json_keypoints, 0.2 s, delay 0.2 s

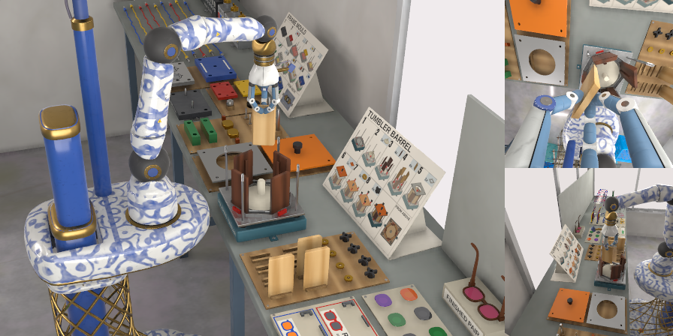R 429 106 328, 0 0 -100, -38 -92 0, 7, tips 0 -17 146, 7 6 144, -6 6 144. Base. Camera -224 -1748 1349, 27 80 -53, 95 -32 0
{"arm": {"points": [429.4, 107.0, 448.4, 434.2, 118.7, 328.3, 424.0, 94.2, 328.4], "thumb": [0.0, -17.3, 146.5], "index": [6.6, 5.6, 143.5], "middle": [-5.6, 5.6, 144.3]}, "base": [0.0, 0.0, 0.000]}

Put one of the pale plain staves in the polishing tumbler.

{"arm": {"points": [429.3, 106.7, 441.1, 433.1, 115.8, 321.1, 425.3, 97.4, 321.2], "thumb": [0.0, -3.6, 139.7], "index": [-1.4, -2.4, 137.5], "middle": [3.4, -4.4, 137.3]}, "base": [0.0, 0.1, 0.000]}
